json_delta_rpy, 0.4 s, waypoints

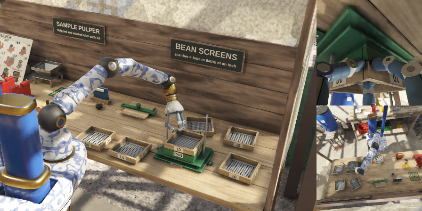R 425 -456 880, -45 -34 -83, 12 -94 32, 13, tips 0 -16 144, 12 7 144, -13 6 144. Base. Camera -1124 -730 1859, 86 21 -47, 25 -97 3

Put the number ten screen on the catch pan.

{"arm": {"position": {"x": 0.8, "y": 2.3, "z": 20.5}, "rotation": {"roll": 1.4, "pitch": 0.0, "yaw": -0.3}, "grip": 0.00, "thumb": {"thumb_x": 0.0, "thumb_y": 10.7, "thumb_z": -5.2}, "index": {"index_x": -16.5, "index_y": -8.3, "index_z": -10.4}, "middle": {"middle_x": 17.4, "middle_y": -7.0, "middle_z": -10.3}}, "base": {"forward": 0.2, "left": 0.1, "turn_left": 0.0}}
